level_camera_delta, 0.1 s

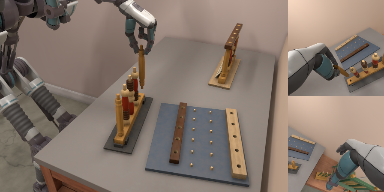R -195 115 422, 0 100 0, 89 0 -46, 119, tips 21 -14 152, 30 130 154, 6 130 155. L -10 375 835, 1 100 -1, -97 1 26, 4, tips 21 -41 152, 24 -75 154, 9 -56 78. Base. Camera 627, 0 57 82, 100 0 0

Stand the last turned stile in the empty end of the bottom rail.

R500500500500500500500t500500500i500500500m500500500 L490524511501500501496t502484495i503516494m500500500 B500500500
